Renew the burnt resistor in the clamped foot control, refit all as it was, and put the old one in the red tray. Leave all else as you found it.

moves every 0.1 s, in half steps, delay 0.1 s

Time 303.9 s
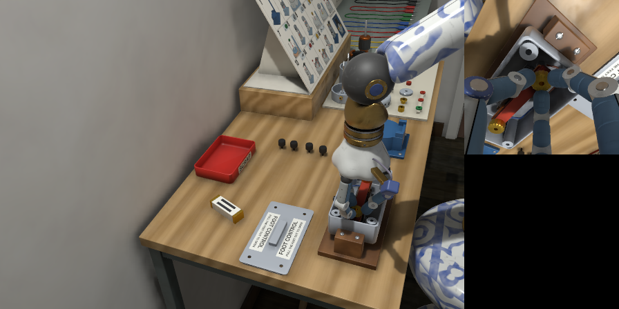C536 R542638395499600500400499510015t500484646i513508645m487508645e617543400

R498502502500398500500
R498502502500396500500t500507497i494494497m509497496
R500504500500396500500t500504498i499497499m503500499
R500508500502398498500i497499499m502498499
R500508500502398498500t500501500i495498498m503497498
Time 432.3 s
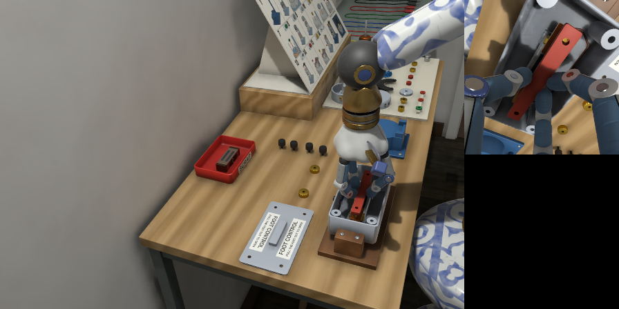C536 R546639407505600499410505544015t500481646i510509643m490509644e617543399

R500506502
R500504500
hold
hold
hold
R500504500
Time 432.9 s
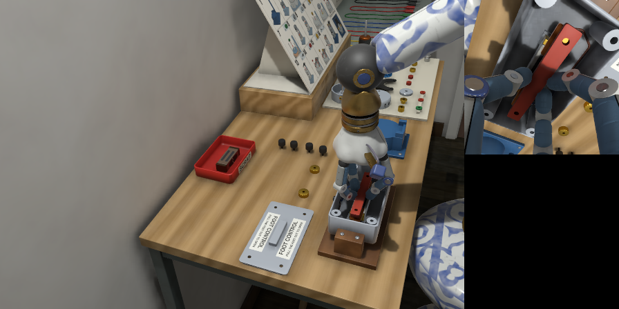C536 R546640407505600499410505544015t500481646i510509643m490509644e616543400

R500510500
R500510500
R500510500
hold
hold
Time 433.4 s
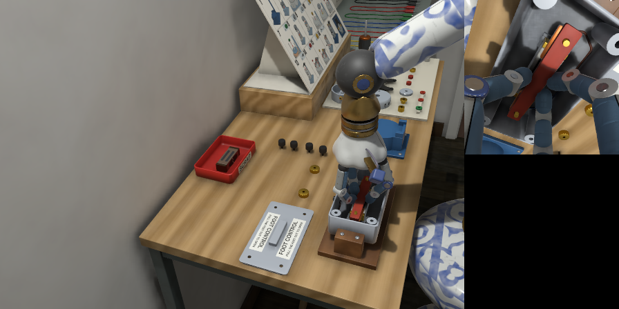C536 R546642407505600499410505544015t500481646i510509643m490509644e615543400

hold
Ri498496499
Rt500504498i501498500m499498499
Rt500499500i506501502m494501502
R500496500t500496501i509503503m491503503
R500480500t500496501i510503503m490503503
R500462502
R501452504498498500500t500499500i503501500m497501500
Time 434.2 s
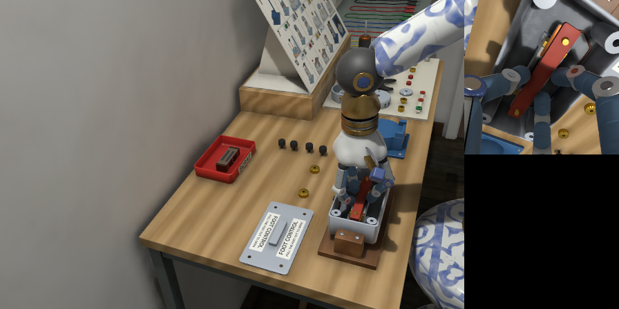C536 R546639407505600499410505544029t500477647i519511647m481511647e617543399

R497454512498494500500
R488468536500486502500
R478484563500478502500
R471500584500474502500
R466514595501472504500
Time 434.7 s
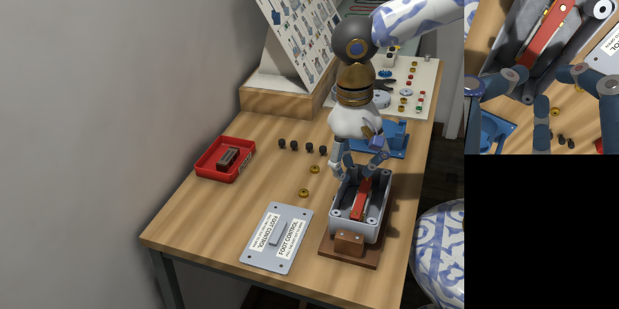C536 R543630417504600499405504532031t500477647i521512646m479512646e614543401

R467528593501470504500
R469538591501470504500
R470552588501470504500
R475560576501472504500
R482560553501476504500
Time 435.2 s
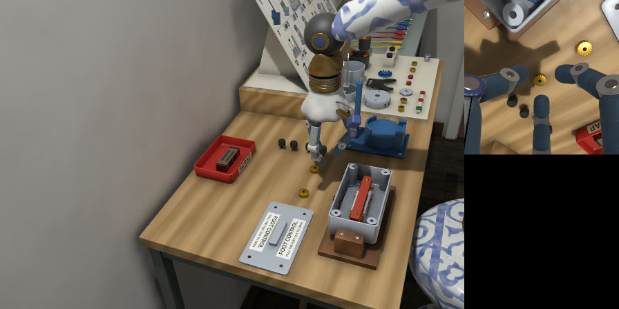C536 R534641442501600499400501504032t500477647i521512646m479512646e599546411

R489552528503482503500
R495532511503490503500
hold
hold
R500498498500500500500
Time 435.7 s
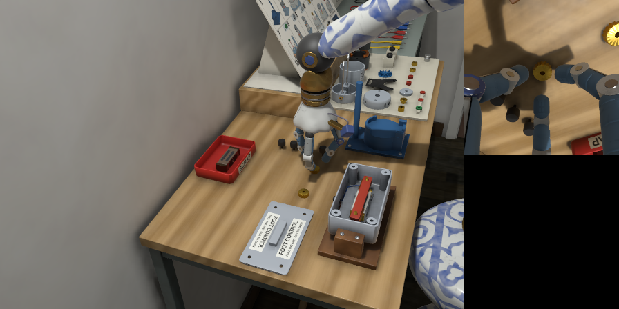C536 R532650448499600500400499493032t500477647i521512646m479512646e595548414

hold
R500502500
R500512498
R500520498
R500524498
R500522500
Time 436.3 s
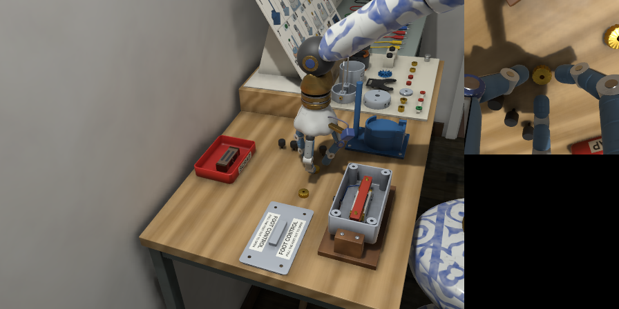C536 R532653448499600500400499493032t500477647i521512646m479512646e593548415

R500512500
hold
hold
Rt500505500i496498500m504498500
Ri491495500m509495500
